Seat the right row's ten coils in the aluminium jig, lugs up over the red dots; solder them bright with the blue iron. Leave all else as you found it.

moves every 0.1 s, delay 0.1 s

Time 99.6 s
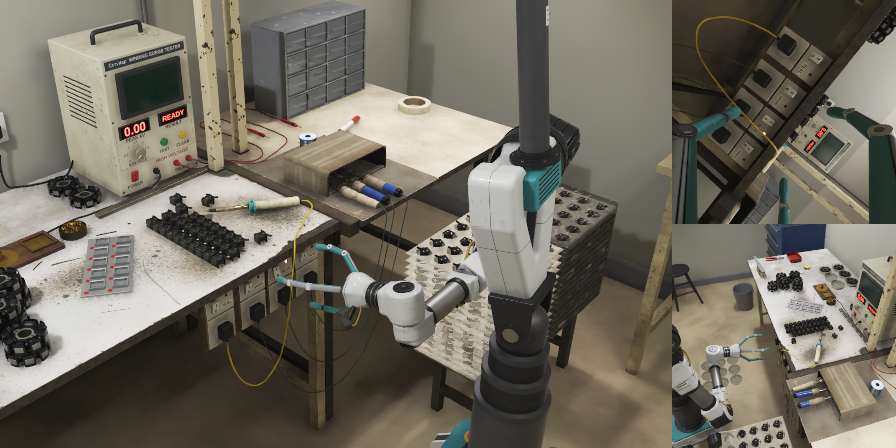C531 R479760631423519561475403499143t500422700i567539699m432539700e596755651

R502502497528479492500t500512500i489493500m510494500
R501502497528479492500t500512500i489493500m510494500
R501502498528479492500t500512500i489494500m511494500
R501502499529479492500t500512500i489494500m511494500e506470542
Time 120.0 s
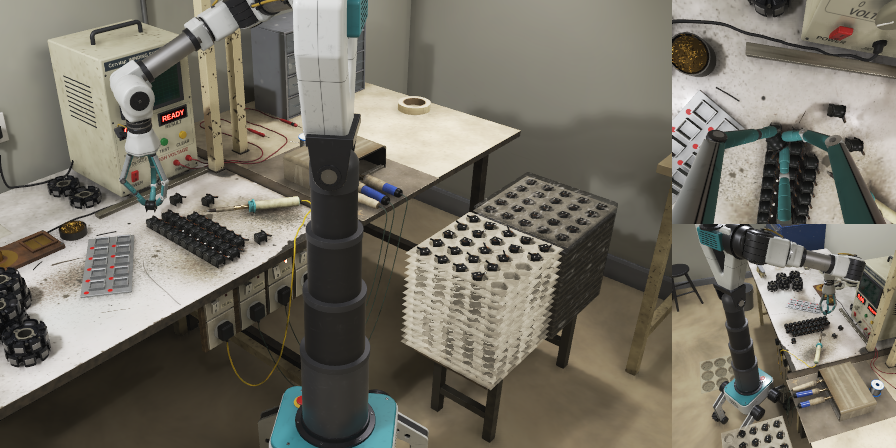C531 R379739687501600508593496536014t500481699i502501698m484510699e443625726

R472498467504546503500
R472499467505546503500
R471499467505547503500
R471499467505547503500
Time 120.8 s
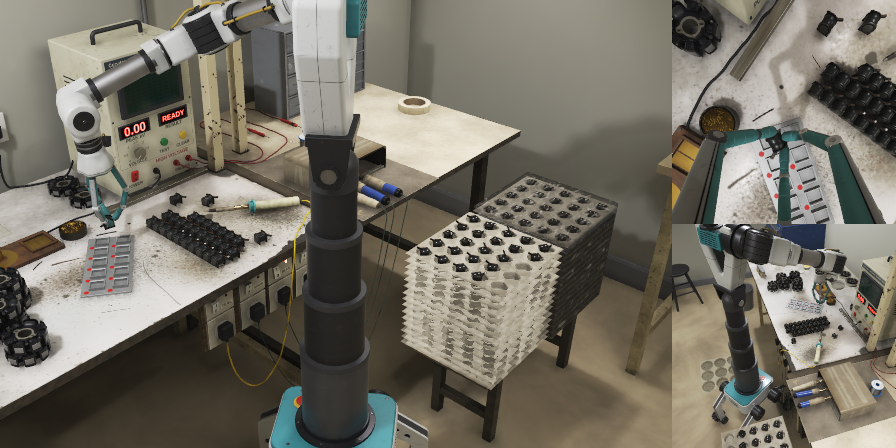C531 R359740666508599514575503434014t500481699i502501698m484510699e423633699

R496515495501508501500
hold
hold
hold
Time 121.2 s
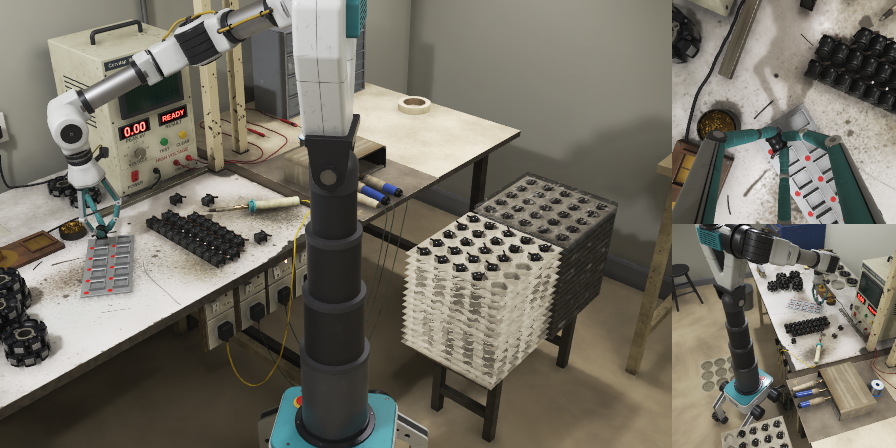C531 R356745663510598514563505423014t500481699i502501698m484510699e421636692

hold
R501502500499499500500i491496497m512489495
R500505501499498500500
R499507500499498500500
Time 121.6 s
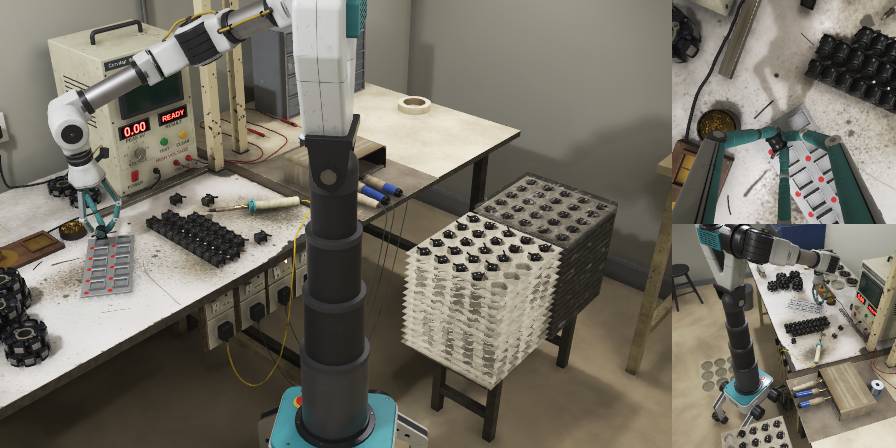C531 R356745663510599514564505423014t500481699i502502698m484510699e421636692

R498505498499498501500
R499503498497499502500
R501501500495499503500
R504501502492500505500
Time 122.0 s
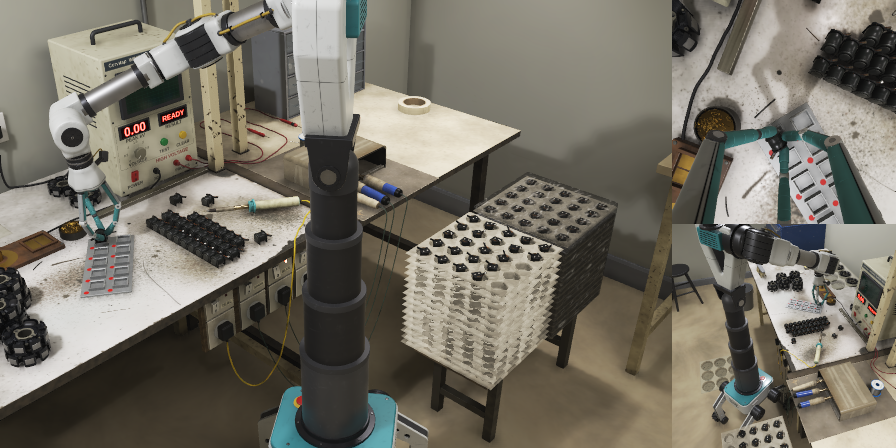C531 R355747663509599512565504424014t500481699i502502699m484510699e421638692

R504501503491500506500
R504501503492500506500
R503500502494500504500
R502501500496500503500
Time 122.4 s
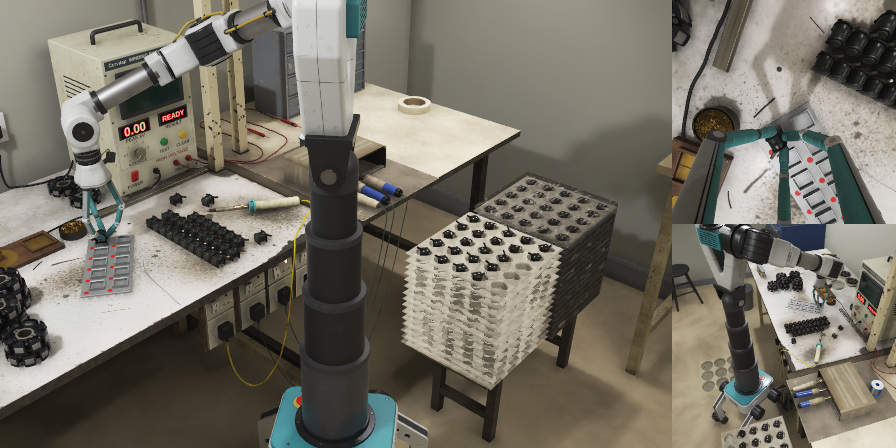C531 R356748664503600503565501424014t500481699i502502699m484510699e426639699

R502501500
R501501500498500501500
R502500500499500501500t500508498i494496497m509492496
R501500500t500503499i498499499m503497499
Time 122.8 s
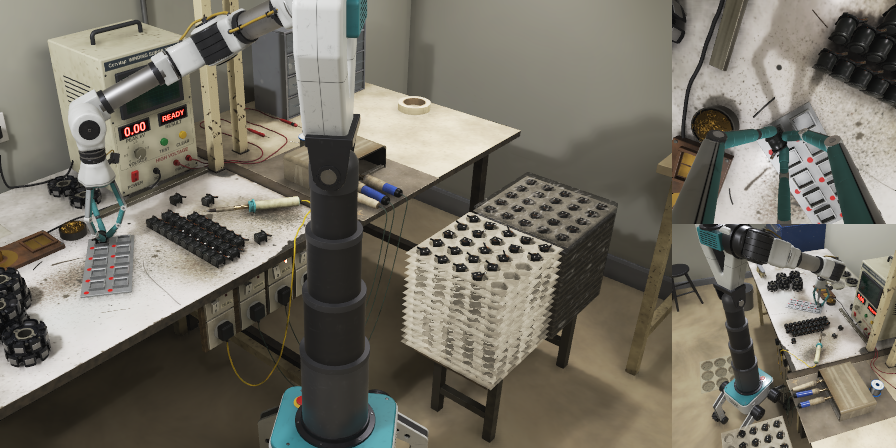C531 R356749664500600499565499424014t500481699i502502699m484510699e428640702

R501500499t500499500i501500500m499500500
Rt500499500i501501500m499500500
Rt500498500i502501500m499501500
Rt500498500i502501500m498501500
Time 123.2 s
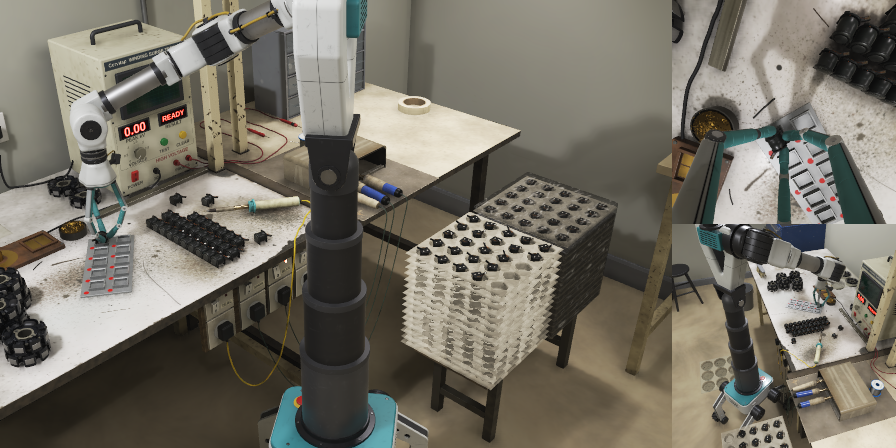C531 R356749664500600499565499424017t500479699i503502699m482511699e429640702

Rt500494500i506504500m495502500
Rt500494500i512507500m495503500
Rt500497501i515509501m498501500
R501497499t500501501i511506501
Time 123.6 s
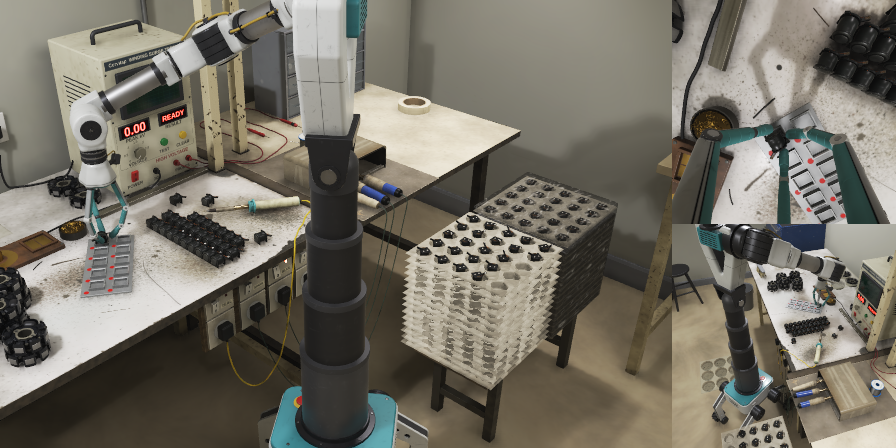C531 R356749664500600499565499424030t500473699i510506699m478513699e429640702

R501487499t500502500
R503477501500498500500t500503500i500499500m502499500
R510472508500488500500t500503499i496498499m503498499
R520475517500476500500t500507498i491495497m508495498
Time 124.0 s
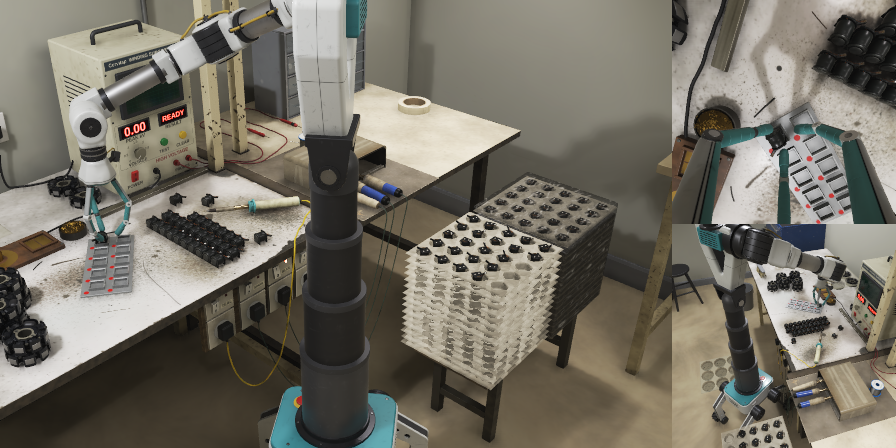C531 R356746664500600499566499424037t500475699i521512700m478513699e429638704

R528485525500465500500t500501500i499500500m501500500e519485534
R532492529500460500500t500503500i497498500m504498500
R534497530500457500500t500498501i504502501m497501501
R534499531500457500500i503502501m498501501
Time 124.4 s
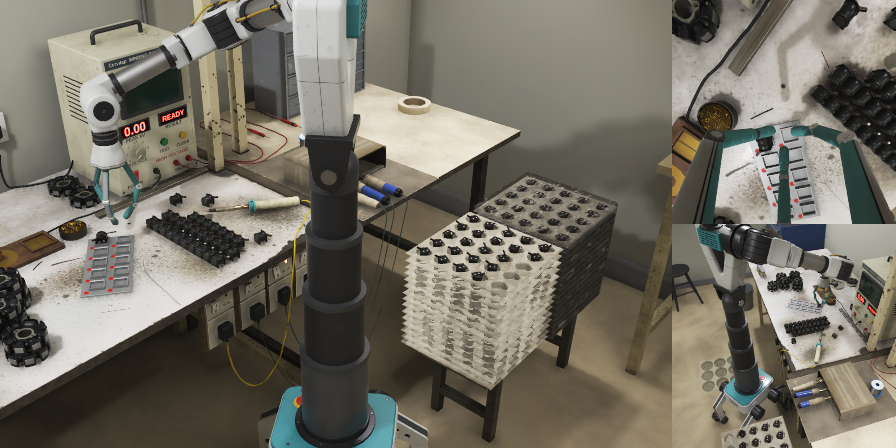C531 R364740671499600499587500451027t500479699i516509699m483510699e435633715

R534499531500456500500i504502501
R534500531500456499500
R535499531501456499500
R535499530501456500500
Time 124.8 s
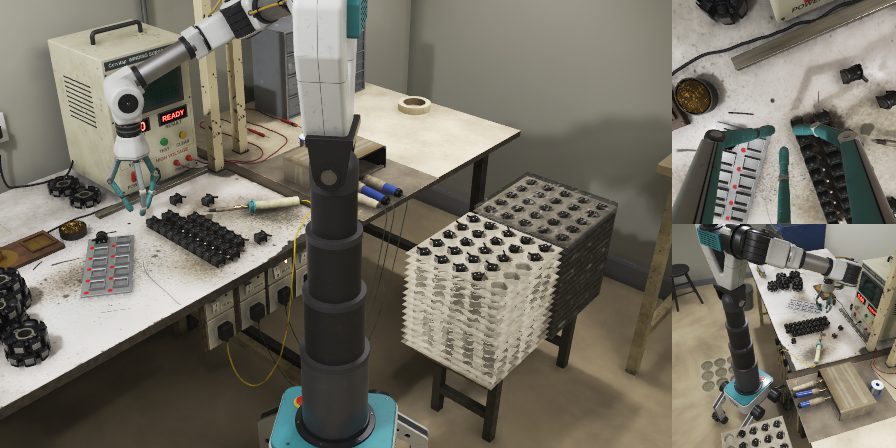C531 R375740682500600499600500501031t500478699i519511699m481511700e444630725

R534499530500456500500
R534499531500456500500
R534499531500456500500
R534499531500456500500
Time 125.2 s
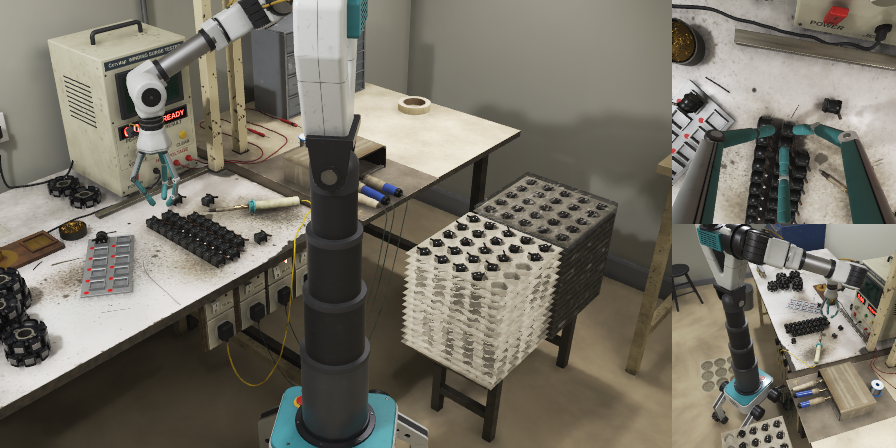C531 R387741693500600500586500550032t500478699i519511699m481511700e455626733

R534499530500456500500
R534499530500457500500
R533499529500458500500e529485515
R531499527501461500500
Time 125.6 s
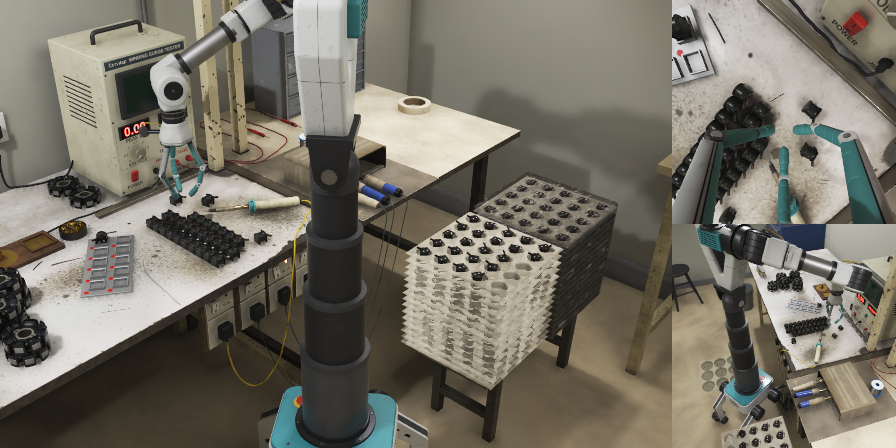C531 R398741704500600500550500587032t500478699i519511699m481511700e466622740

R525499522501468500500
R518499516500476500500
R511499509500486500500
hold
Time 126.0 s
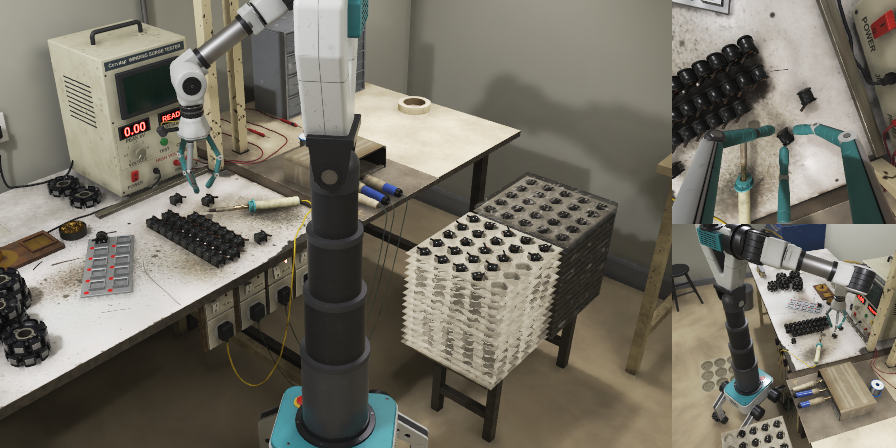C531 R407741712500600500512500599032t500478699i519511699m481511700e474618744

hold
hold
hold
hold
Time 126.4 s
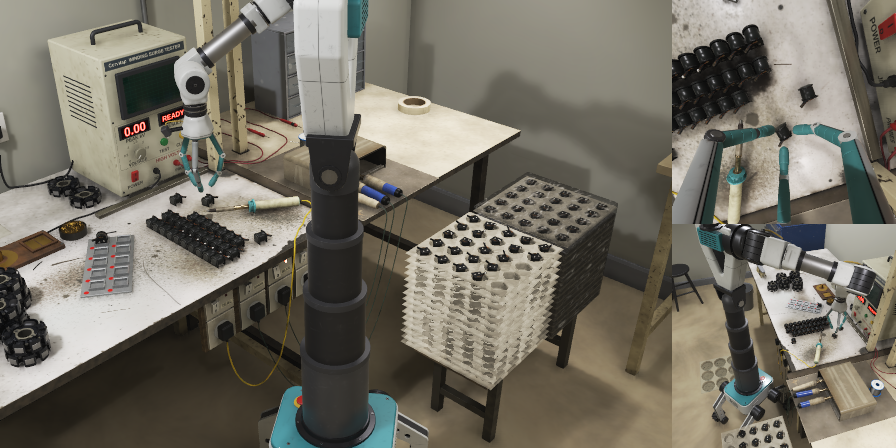C531 R409741714500600500506500600032t500478699i519511699m481511700e475617744

R502507502
R503516504500499500500
R503523505
R502522503
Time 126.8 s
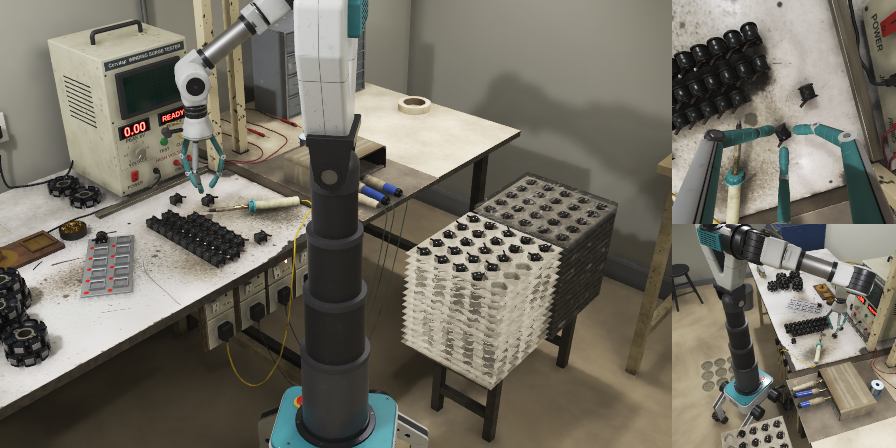C531 R409743714500600500506500600032t500478699i519511699m481511700e475618744

R502517503
R502510503t500502500i498499500m502498500
R502505502t500504500i496498500m504497500
R501502501t500504500i496498500m504497500
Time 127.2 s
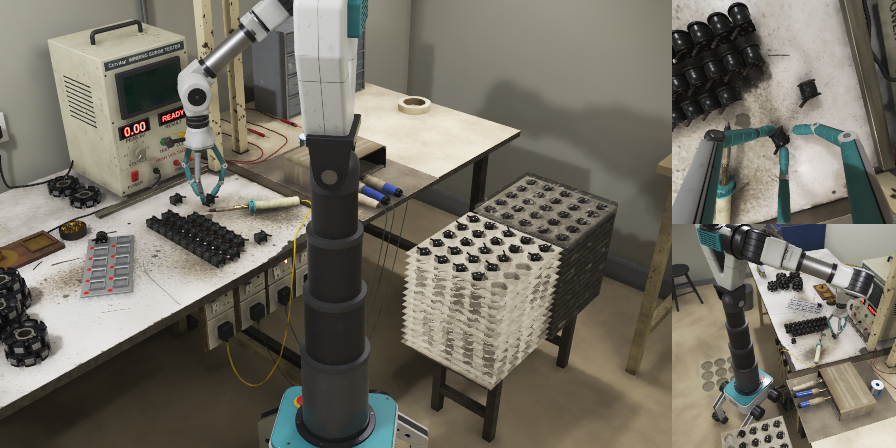C531 R409750716500600500505500600031t500478699i519511699m481511700e474621743

Rt500499500i496498500m501500500
Ri496498500
Ri496498500
Ri496497500
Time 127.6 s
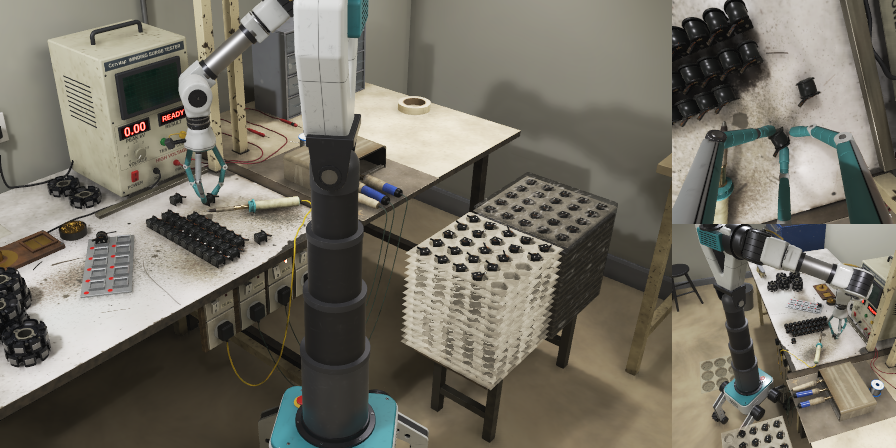C531 R409751717500600500505500600026t500478699i514508699m483511700e473621743

Ri496497500
Ri496497500
Ri496498500
Ri495498500
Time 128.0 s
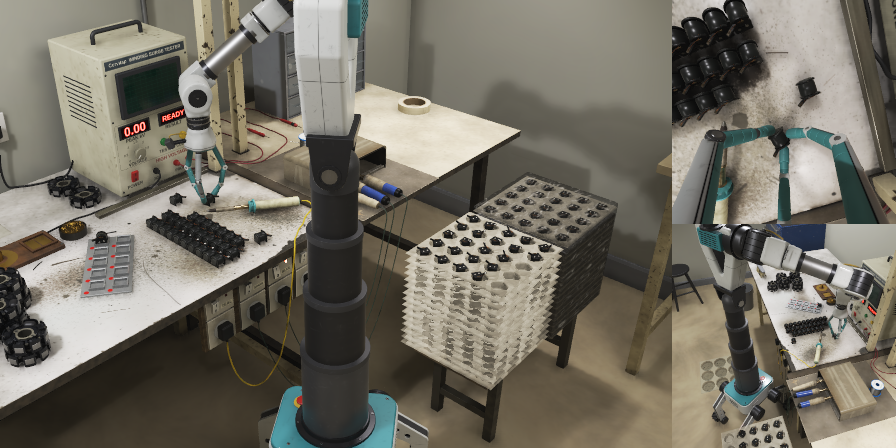C531 R409751717500600500505500600022t500478699i508504699m483510700e473621743

Ri495498500
Rt500503499i496498498m505497498
Rt500507498i494496496m509494497
Rt500506498i496497497m507495497
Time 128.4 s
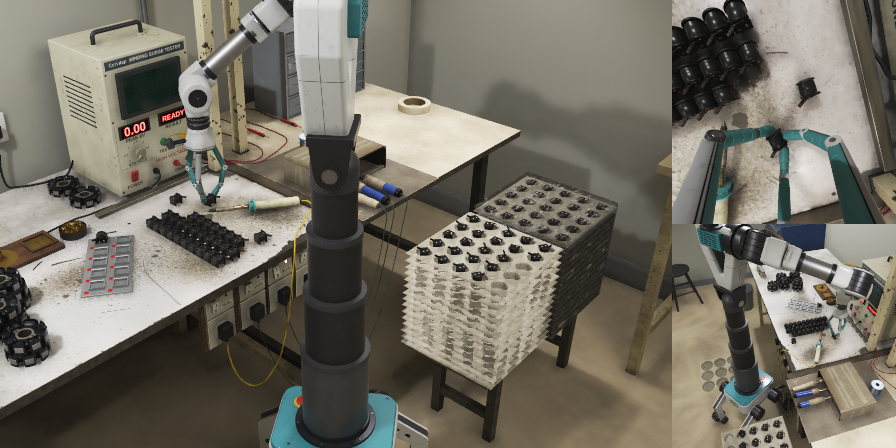C531 R409751717500600500505500600018t500478699i504502699m483510700e473621743

Rt500506499i495497498m507495498
Rt500507498i493497497m509494497
hold
R501496499t500507498m509493497
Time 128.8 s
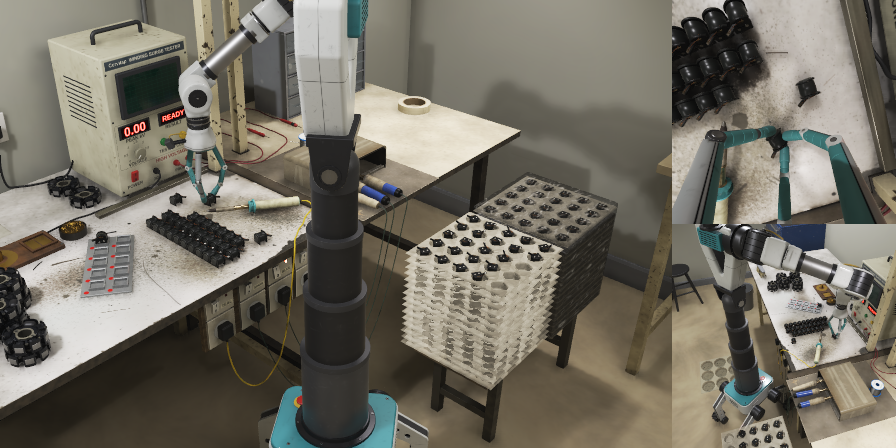C531 R409751717500600500505500600015t500480699i503502698m485510699e473621743

R501486499i493496497
R500474498500501500500t500507498
R494466491501510500500m510492496
R489466483502520501500i492496497
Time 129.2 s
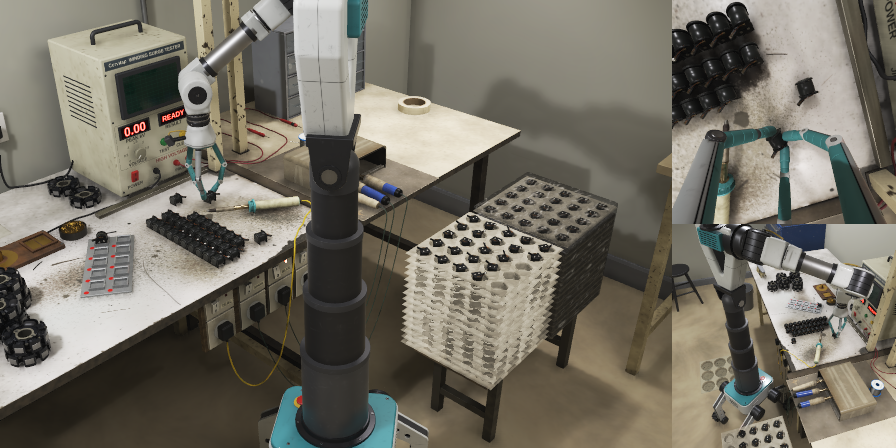C531 R409747717500600500506500600015t500480699i503502698m485510699e475620743

R481475473503532502500t500508498
R477487467503540502500m510491496
R474495464503545502500m511491496e469510487
R474498464504547502500t500509497i490495495m512490495
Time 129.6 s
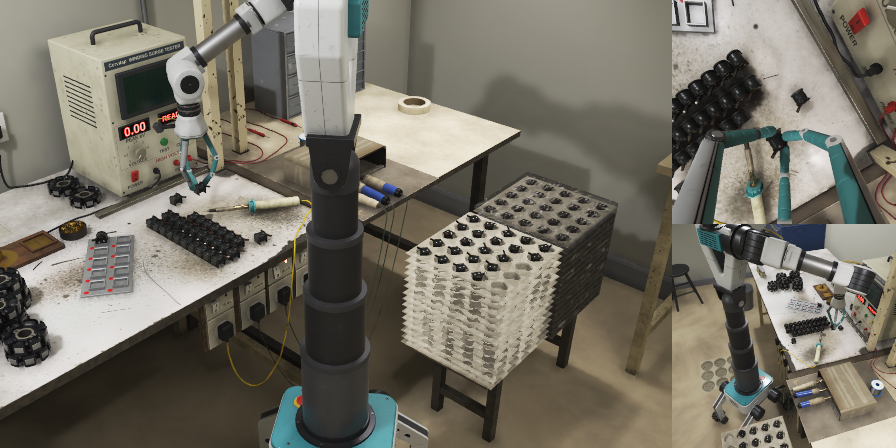C531 R404738710499600503536498593014t500480699i503502698m485510699e472619743

R474498464504547502500t500510497i490495496
R474499463504547503500i491495496
R474499463504547503500m513490495
R473499464504547503500
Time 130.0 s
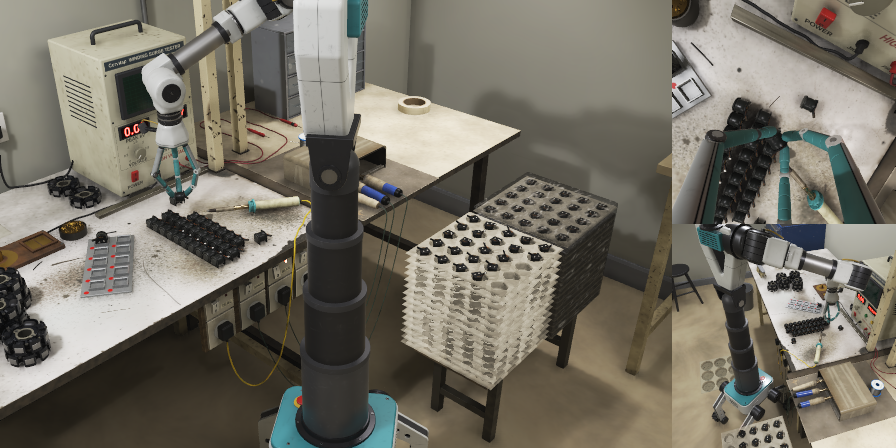C531 R394738698499600508580496560014t500480698i502502698m485510699e459623737

R473499464504546503500
R473498464504546503500e465514471
R473498464504546503500e466513469
R473498464504547503500e467513467
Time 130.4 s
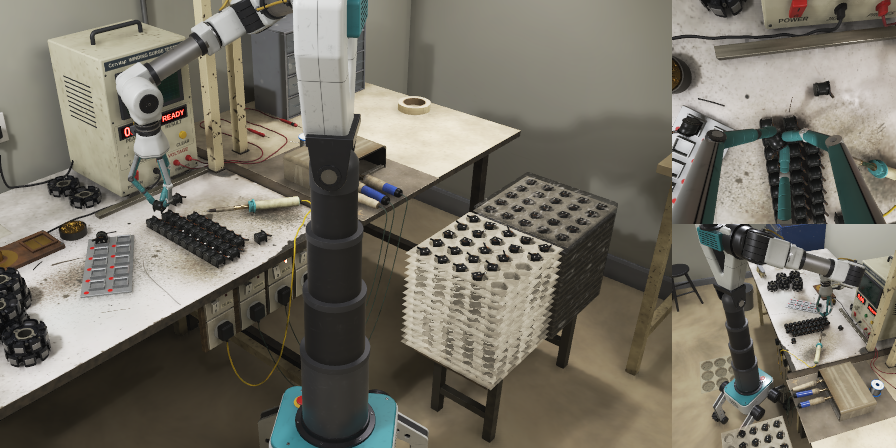C531 R385739686502599512599497510014t500480698i503502698m485510699e447629727

R473499464504547503500e470514466
R474500464504547503500e471514464
R474501465503545503500
R476504468503542503500
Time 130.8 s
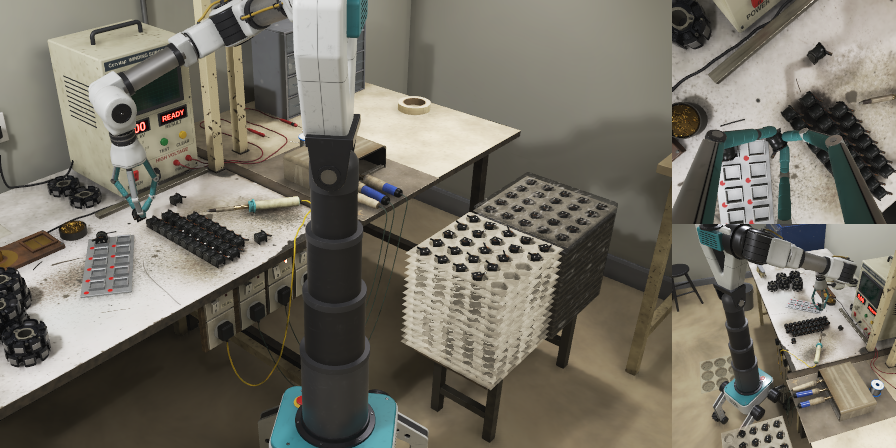C531 R376739675506599514590501456014t500480698i502502698m485510699e436633716

R483511477502530503500
R491517486502518502500
R497514495
R500508498
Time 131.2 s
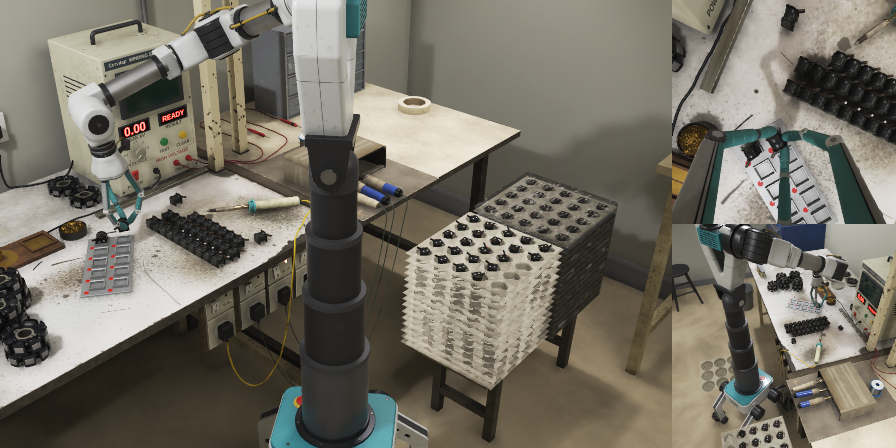C531 R369742666510599514565504424014t500480698i502502698m485510699e429638705

hold
hold
hold
R500502499499500500500i492496497m513489495
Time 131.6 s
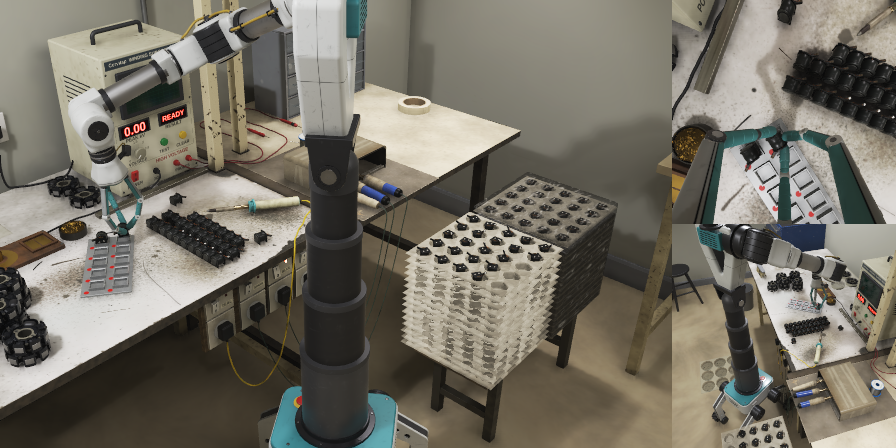C531 R369744666510599514564505423014t500480698i503502698m485510699e429639704

R500505499499499501500
R500507497498499501500
R500506496
R500504497497499501500
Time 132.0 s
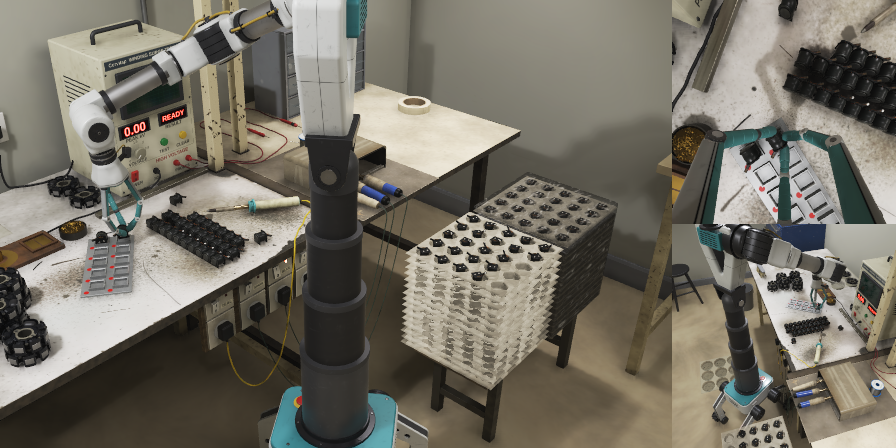C531 R368746666509599513564504424014t500480698i503502698m485510699e429640704

R501502499496500503500
R503501502493500505500
R504501504491500506500
R504501503492500506500
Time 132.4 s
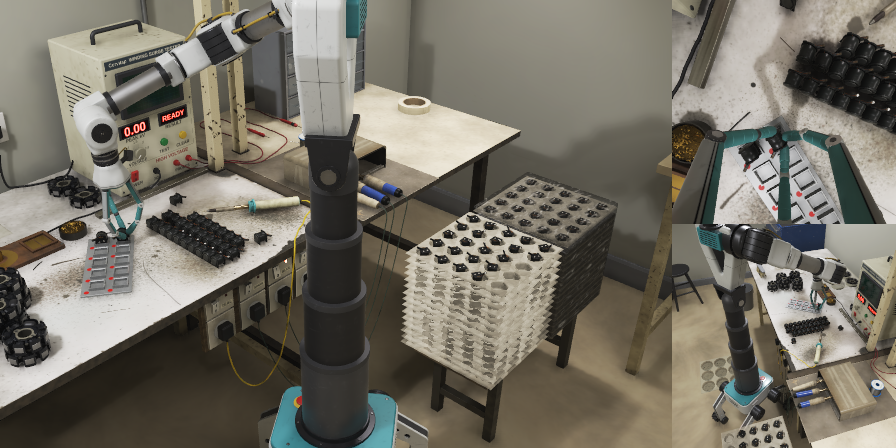C531 R368748665506599509564503424014t500480698i503502698m485510699e432641706

R502500502494500504500
R502501500496500503500
R501500500497500502500
hold
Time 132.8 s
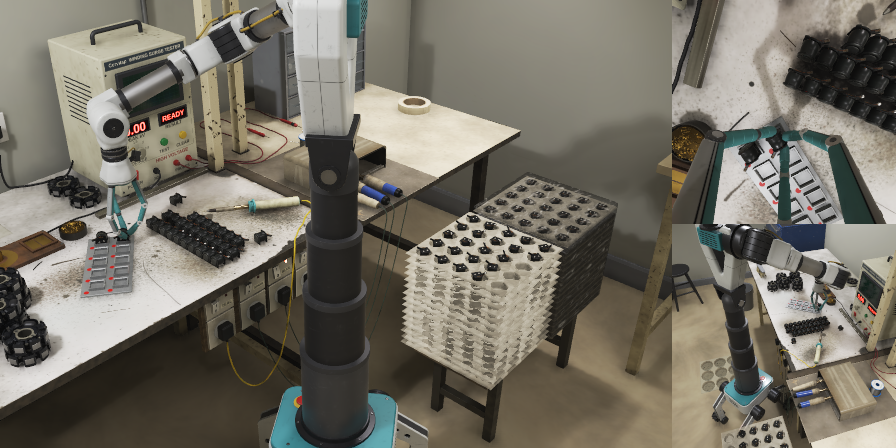C531 R369748666501600500565500424014t500480698i503502698m485510699e437641711

R502500500499500501500t500507498i494497498m510492496
Rt500502499i498499499m503497499
R501501499t500499500i501500500m499500500
Rt500499500i501501500m499501500
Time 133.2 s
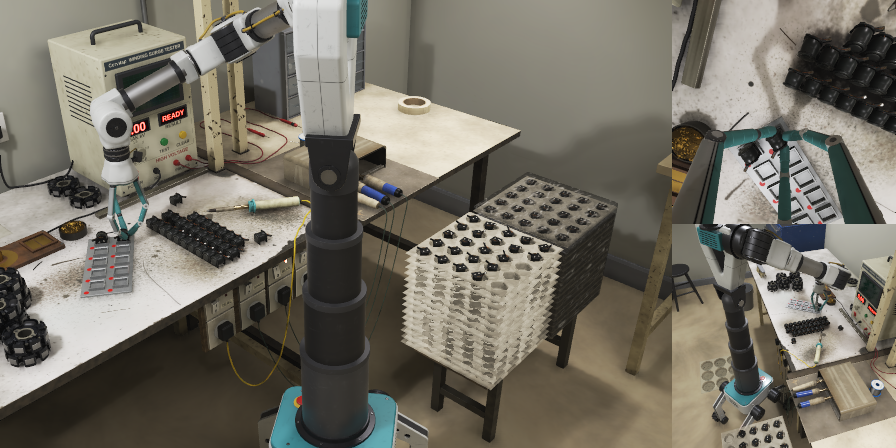C531 R369749666499600499564499424015t500480698i503502698m485510699e438642712

Rt500499500i502501500m499501500
Rt500498500i502501500m498501500
Rt500494500i506504500m495502500
Rt500494501i512507501m495502500
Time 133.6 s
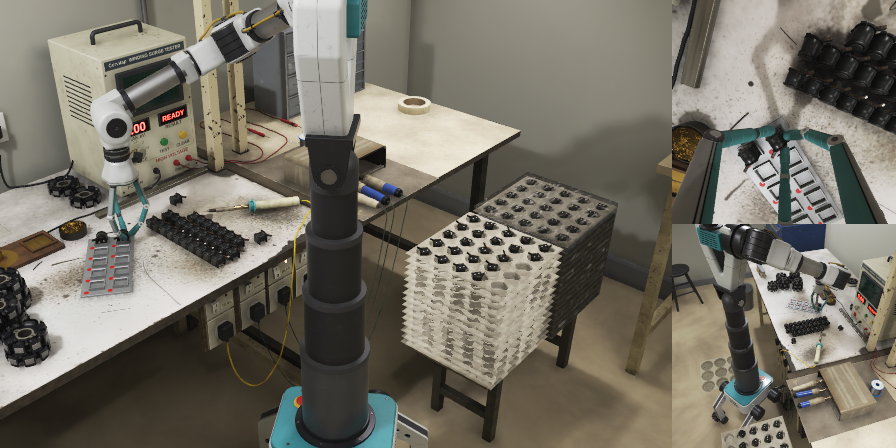C531 R369749666499600499564499424020t500477699i505503698m483511699e438642712

Rt500497501i515508501m497501500
R501497499t500500501
R501487499t500503500i505503500
R502476500500497500500i499500500m502498500
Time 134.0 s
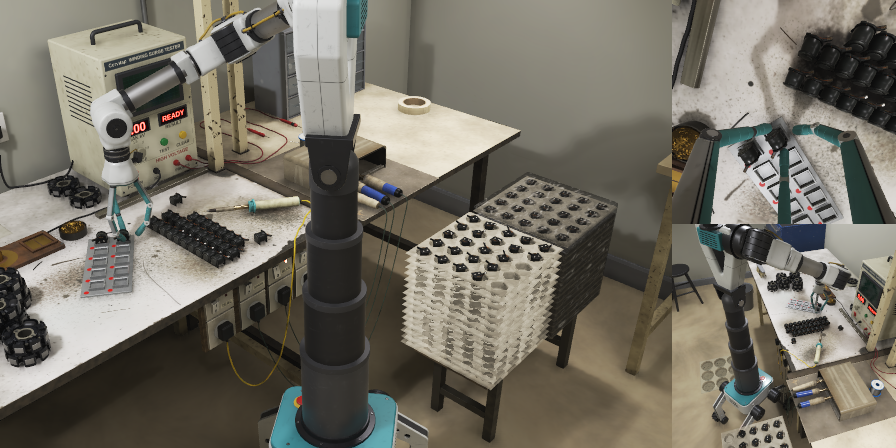C531 R369749666499600499564499424038t500472700i520511699m478513699e438642712

R508472504500486500500i497499499
R515477510500473500500t500506498i492495498m507495498
R521486514500463500500t500501500i499500500m501500500
R524493516500457500500t500504499i496498499m505497499
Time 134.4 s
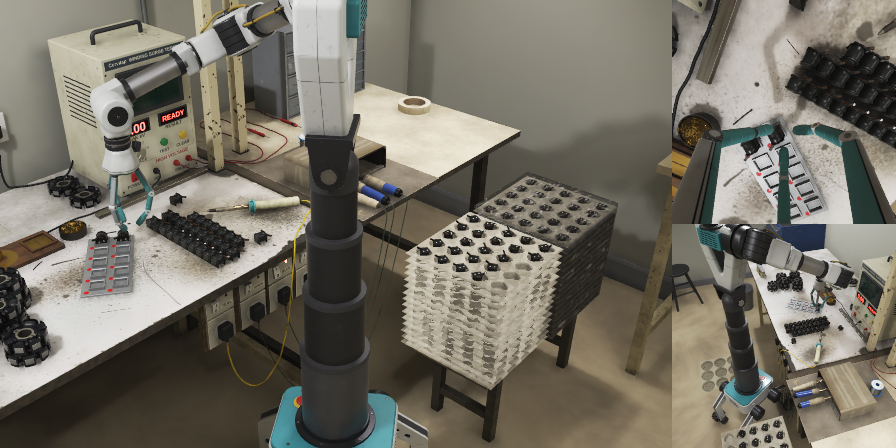C531 R371742667499600499574500433030t500476699i517510698m482510699e440638717

R524497516500455500500t500500501i504502501m497502501
R524499516501455500500
R524499516501455500500
R525499516501455500500
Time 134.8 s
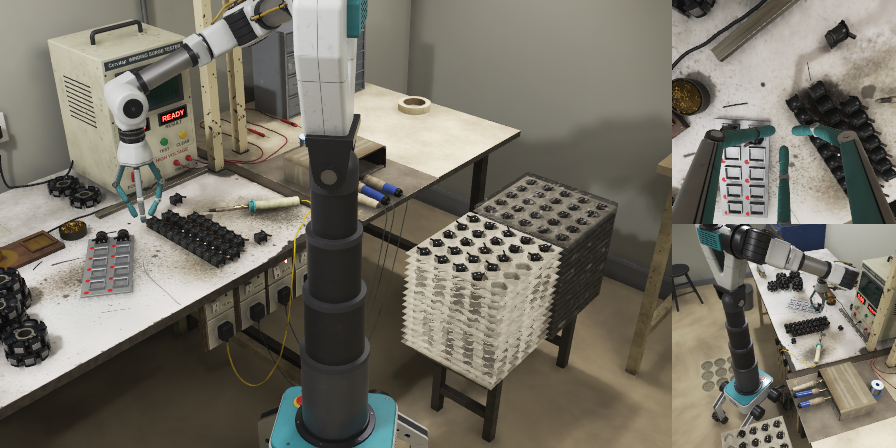C531 R378740673500600498598500478030t500478699i518511699m482511699e445634723

R525499516500454500500
R525499516500454500500
R525499516500454500500
R524499515501455500500e516487515
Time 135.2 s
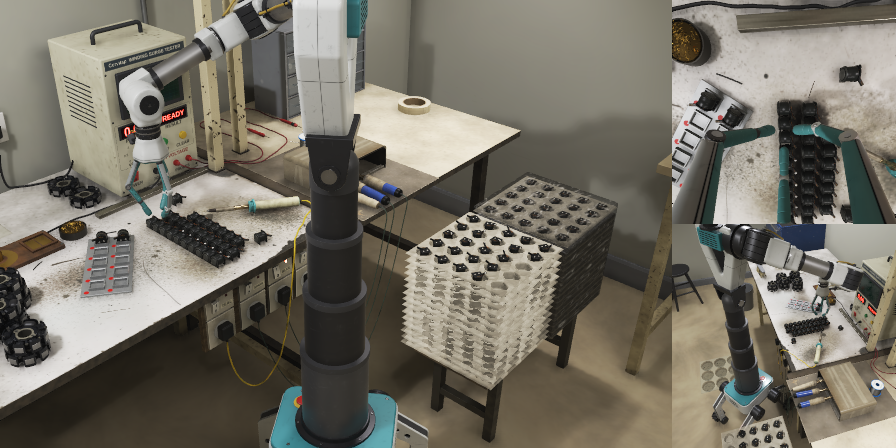C531 R387741679500600499595500532032t500478699i519511699m481511699e451631729

R525499515501455500500
R524499515501455500500
R524499515500456500500
R522499514500459500500
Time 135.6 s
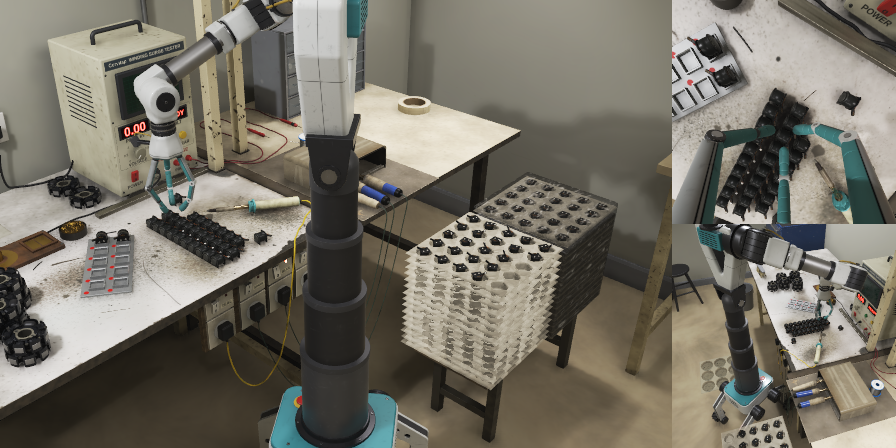C531 R395741685500600500565500576032t500478699i519511699m481511699e457627734

R519499512500466500500
R514499508500475500500
R508499504500486500500
R504499501
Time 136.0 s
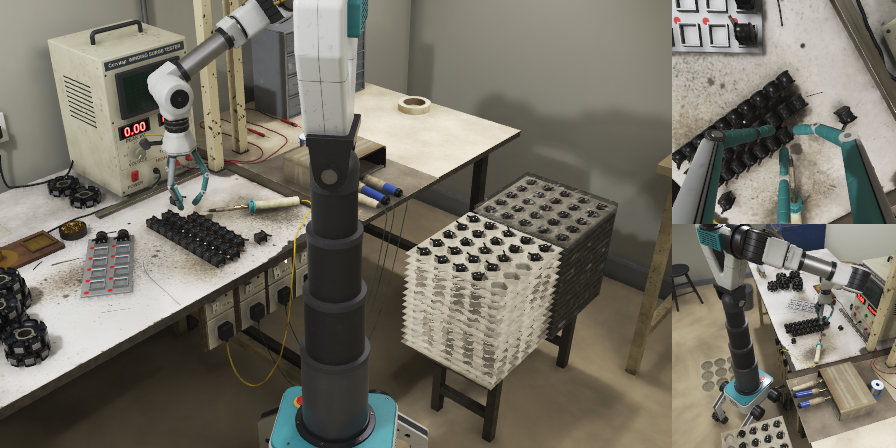C531 R402741689500600500528500596032t500478699i519511699m481511699e462624738

R501499499500498500500
hold
hold
R503508502
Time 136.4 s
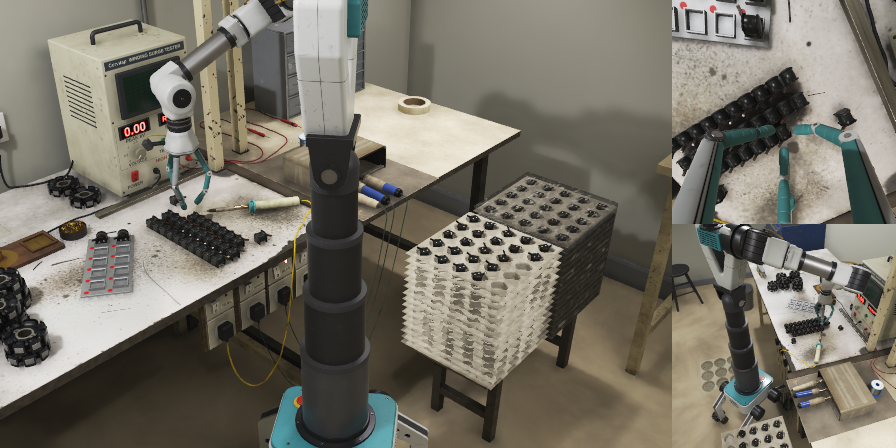C531 R402741690500600500523500597032t500478699i519511699m481511699e463624738

R505516504
R505523505
R503522503
R502517502
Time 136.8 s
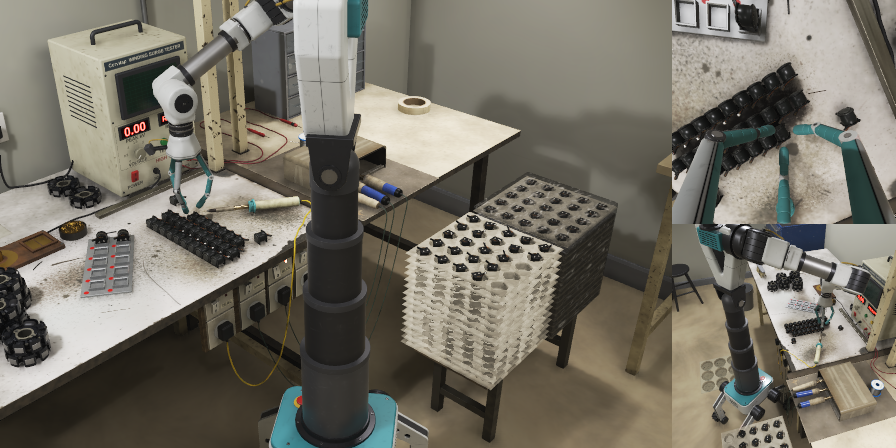C531 R403745691500600500523500597032t500478699i519511699m481511699e463626737

R502510503501500500500t500503500i498499500m502499500
R503505503t500505500i496498500m504498500
R502502502t500505500m504498500
Rt500499500i496498500m499500500
